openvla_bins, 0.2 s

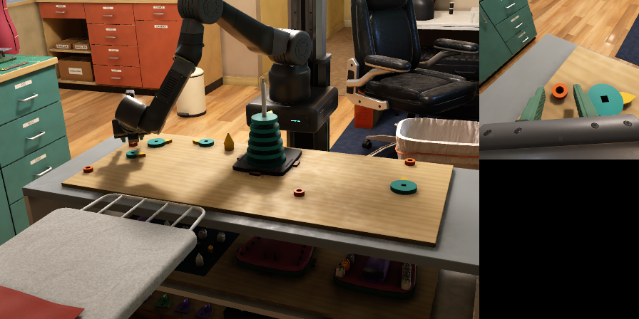R -341 -71 1823, -16 28 95, 97 -14 20, 44. Base. Camera 662, -5 -92 -38

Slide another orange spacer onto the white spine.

127 133 139 128 128 128 103 128 128 128
